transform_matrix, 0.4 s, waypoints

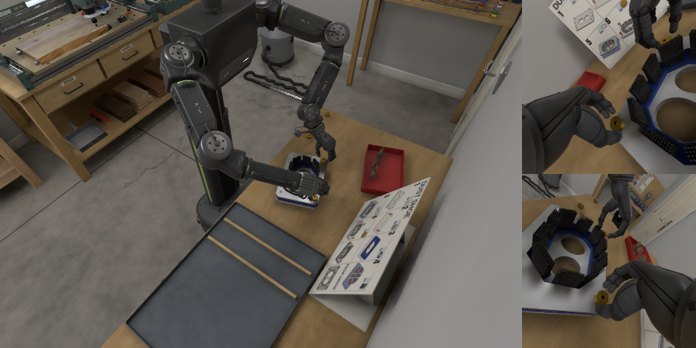R 553 -123 913, 0 -1 -100, 11 99 -1, 28, tips 13 19 105, 20 60 105, 6 60 106, -8 34 55, -19 33 49. L 489 59 913, 0 0 -100, -100 6 0, 28, tips 13 -19 104, 20 -59 105, 6 -60 105, -9 -34 55, -18 -33 49. Base. Camera 831 -752 1873, -40 48 -78, 80 59 -5
right matrix: -0.993 0.115 -0.003 0.553 0.115 0.993 -0.008 -0.123 0.002 -0.008 -1.000 0.913; gripper: 0.028; thumb: 0.013 0.019 0.105; index: 0.020 0.060 0.105; middle: 0.006 0.060 0.106; ring: -0.008 0.034 0.055; little: -0.019 0.033 0.049
left matrix: -0.062 -0.998 -0.005 0.489 -0.998 0.062 0.002 0.059 -0.001 0.005 -1.000 0.913; gripper: 0.028; thumb: 0.013 -0.019 0.104; index: 0.020 -0.059 0.105; middle: 0.006 -0.060 0.105; ring: -0.009 -0.034 0.055; little: -0.018 -0.033 0.049
base: 0.000 0.000 0.000

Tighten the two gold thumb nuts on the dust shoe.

right matrix: -0.998 0.062 -0.002 0.552 0.062 0.998 0.000 -0.122 0.002 -0.001 -1.000 0.902; gripper: 0.017; thumb: 0.013 0.024 0.105; index: 0.020 0.055 0.105; middle: 0.006 0.054 0.106; little: -0.018 0.032 0.050
left matrix: -0.009 -1.000 0.001 0.489 -1.000 0.009 0.008 0.059 -0.008 0.000 -1.000 0.902; gripper: 0.019; thumb: 0.013 -0.024 0.104; index: 0.020 -0.055 0.105; middle: 0.006 -0.056 0.105; little: -0.018 -0.033 0.050
